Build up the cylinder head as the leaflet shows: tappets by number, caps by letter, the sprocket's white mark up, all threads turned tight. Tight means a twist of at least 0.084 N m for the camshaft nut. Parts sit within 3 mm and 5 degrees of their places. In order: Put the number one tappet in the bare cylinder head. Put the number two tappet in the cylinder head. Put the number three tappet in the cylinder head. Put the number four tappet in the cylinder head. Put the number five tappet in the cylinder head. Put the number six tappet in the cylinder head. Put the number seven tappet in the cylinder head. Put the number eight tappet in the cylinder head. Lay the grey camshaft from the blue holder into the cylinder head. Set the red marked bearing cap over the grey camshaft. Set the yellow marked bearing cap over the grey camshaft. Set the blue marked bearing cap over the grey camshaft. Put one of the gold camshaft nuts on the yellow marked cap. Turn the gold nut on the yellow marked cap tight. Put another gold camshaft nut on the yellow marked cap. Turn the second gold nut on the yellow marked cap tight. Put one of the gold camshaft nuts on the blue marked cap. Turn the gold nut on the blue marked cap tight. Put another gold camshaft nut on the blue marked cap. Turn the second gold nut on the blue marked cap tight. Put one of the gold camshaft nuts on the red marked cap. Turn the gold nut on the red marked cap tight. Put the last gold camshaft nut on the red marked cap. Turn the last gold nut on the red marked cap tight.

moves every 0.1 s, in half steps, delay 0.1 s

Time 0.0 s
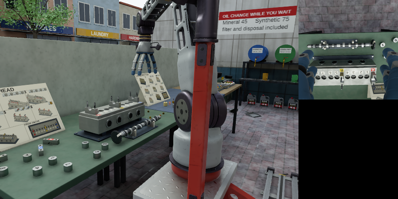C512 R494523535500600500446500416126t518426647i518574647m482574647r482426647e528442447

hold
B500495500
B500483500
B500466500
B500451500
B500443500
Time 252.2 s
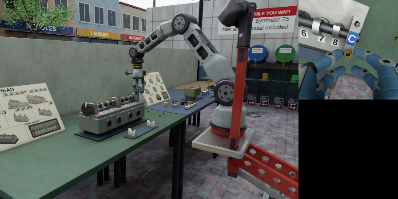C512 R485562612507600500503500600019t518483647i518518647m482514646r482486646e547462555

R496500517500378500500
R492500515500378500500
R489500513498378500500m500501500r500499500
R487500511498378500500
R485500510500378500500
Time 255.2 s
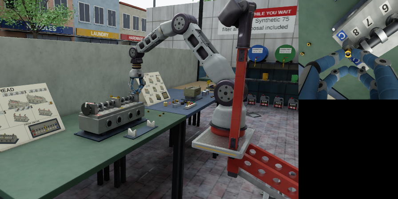C512 R480562617499600507401500488008t518488647i518512647m482506644r482494644e547462555

R516500496502622500500
R515500492500622500500
R513500491500622500500
R511500489500622500500
R508500485500622500500
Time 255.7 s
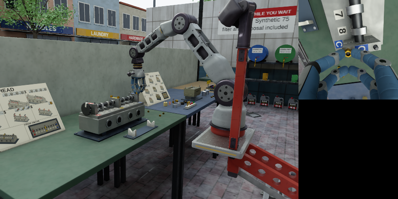C512 R484562615506600504440500580008t518488647i518512647m482506644r482494644e547462555

R506500483500622500500
R502500484500622500500
R498500484500622500500
R494502485500622500500
R492502485500622498500
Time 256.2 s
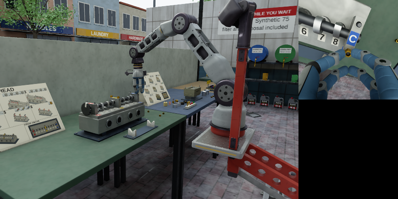C512 R484562611506600497540500592008t518488647i518512647m482506644r482494644e547462555

R489500487500622498500
R487500489500622500500
R485500492502622500500
R483500496502622500500
R482502500500622500500
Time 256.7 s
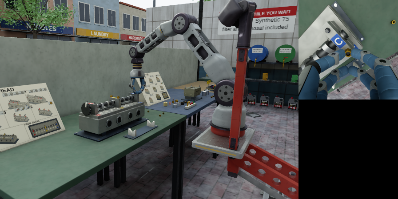C512 R481562608501600493599500511008t518488647i518513647m482506644r482494644e547462555

R482502504500622500500
R486500503500596500500
R494500503500552500500
Ri499489495
Ri499489495
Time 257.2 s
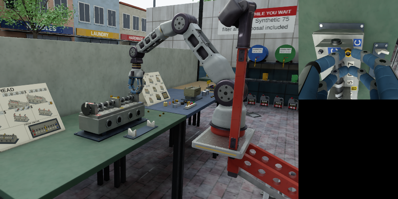C512 R478562609496600494586500448008t518488647i518512647m482506644r482494644e547462555

R500500500i499489495
R500500500500492500500t501506498i499492497m500497499r500503499
R506500497500454500500t500502499i500497499m500499499r500501499
R512500497500412500500t500499500i500500501m500501500r500499500
R516500498500386500500i500501500
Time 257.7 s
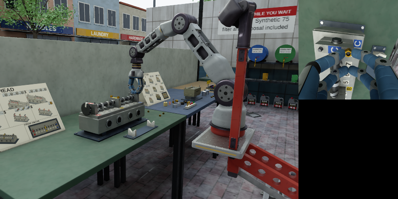C512 R479562608498600493597500476010t518487647i518514647m482507644r482493644e547462555

R518502500500380500500t500499500m500501500r500499500
R516502502500378500500t500499500i500500499m500501500r500499500
R517500506500378500500t500497500i500501499m500503500r500497500
R513500511498380500500t500496500i500504500m500506501r500494501
R511500513498380500500i500503500m500507502r500493502
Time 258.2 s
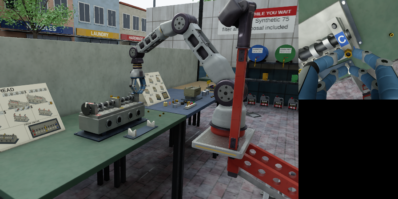C512 R484562609505600495570500571016t518484647i518516647m482510645r482490645e547462555

R508500515500380500500m500506502r500494502
R506500515500378500500t500500499m500504501r500496501
R502500516500378500500m500503500r500497500
R498500516500380500500m500502500r500498500
R494500517500380500500
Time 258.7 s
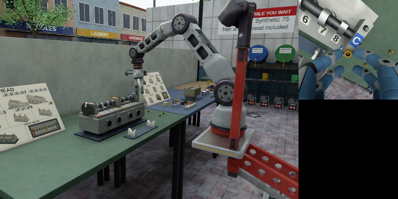C512 R485562613507600502474500597020t518482646i518518647m482517646r482483646e547462555

R492500515500380500500
R487500509498378500500i500497498
R480500504498378500500i500495498
R474500497498378502500i500494498
R472500487496376502500i500494498
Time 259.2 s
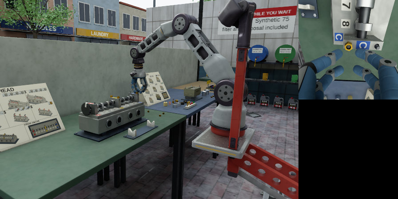C512 R483562618502600507404500528020t518482646i518518647m482517646r482483646e547462556

R477500488498376500500
R484500498498378500500i500500501
R483500494498378500500
R487500491500378502500
R489500487500380502500i500501500
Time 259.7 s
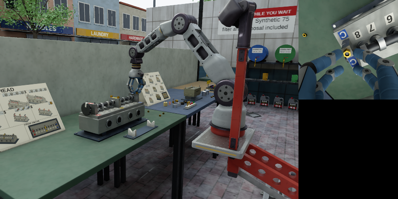C512 R477562615495600505428500430019t518482646i518517647m482517646r482483646e546462555

R492500485500380500500
R494500485500380500500
R498500484500386500500t500501500i500497499m500499500r500501500
R501500490498424500500t500504501i500495500m500496501r500504501
Rt500504500i500495500m500496500
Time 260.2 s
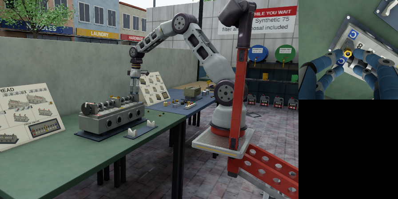C512 R476562612493600499513500401016t518484646i518515646m482516646r482484646e547462555

R500500500500494500500t500505500i500496500m500495500r500505500
Rt500506500i500495500m500494500r500506500
Rt500501500i500499500r500506500
Rm500495500r500506500
Rt500499499i500500499m500494500r500506500
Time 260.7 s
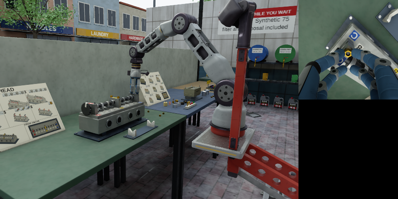C512 R476562612493600499516500401011t518487647i518514647m482509647r482492647e547462555

Rt500506498i500492497m500494497r500506497
Rt500516493i500479490m500482490r500518489
Rt500524488i500467482m500471481r500529480
Rt500525486i500465479m500469479r500531479
R500498500500508500500
R501498506500550500500m500470480
R501500514500594500500
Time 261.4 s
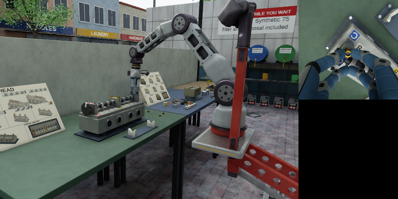C512 R476562612493600499512500401007t518489646i518511646m482505645r482495645e547462555

R504500518500622500500
R508500517500628500500
R511498513500628498500
R513498511500628498500
R515500508502628498500
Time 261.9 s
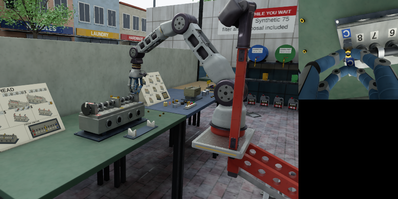C512 R478562616496600505420500439006t518489646i518511646m482505645r482496645e547462555

R517498504502628500500
R518498500502628500500
R518500496500630500500
R515500492500628500500
R515500490500628500500
